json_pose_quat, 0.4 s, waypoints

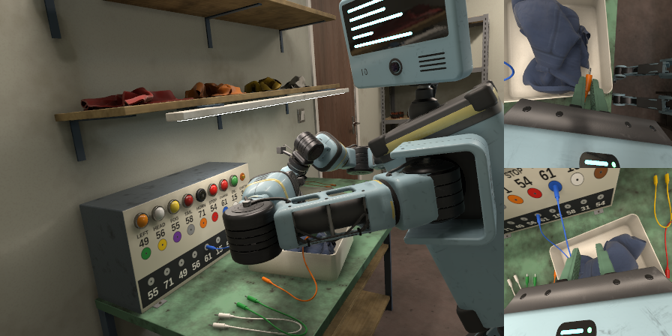R 559 -48 212, 58 1 -82, -1 -100 -1, 30. L 406 49 144, -7 -56 -82, -99 11 1, 11. Base. Camera -35 953 560, 56 -80 -20, -83 -55 -10
{"right": {"position": [0.559, -0.048, 0.212], "rotation": [0.005, -0.953, 0.006, -0.302], "gripper": 0.030}, "left": {"position": [0.406, 0.049, 0.144], "rotation": [0.223, 0.638, -0.711, 0.195], "gripper": 0.011}, "base": [0.000, 0.000, 0.000]}

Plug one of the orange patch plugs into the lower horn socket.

{"left": {"position": [0.418, 0.058, 0.200], "rotation": [0.215, 0.664, -0.686, 0.204], "gripper": 0.000}}
